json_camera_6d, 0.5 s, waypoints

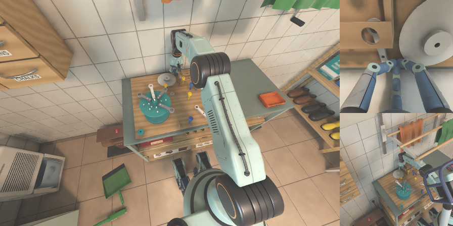R 37 -302 825, -4 36 93, -95 -29 8, 0, tips 0 -7 147, 6 4 147, -7 4 147. Base. Camera 596, 0 -50 -87
{"arm": {"position": [0.037, -0.302, 0.825], "rotation": [-0.299, 0.884, -0.358, -0.953, -0.292, 0.077], "gripper": 0.000, "thumb": [0.000, -0.007, 0.147], "index": [0.006, 0.004, 0.147], "middle": [-0.007, 0.004, 0.147]}, "base": [0.000, 0.000, 0.000]}

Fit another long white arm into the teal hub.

{"arm": {"position": [0.087, -0.311, 0.832], "rotation": [-0.299, 0.884, -0.359, -0.953, -0.292, 0.076], "gripper": 0.000, "thumb": [0.000, -0.002, 0.144], "index": [0.001, 0.001, 0.144], "middle": [-0.002, 0.001, 0.144]}, "base": [0.000, 0.000, 0.000]}
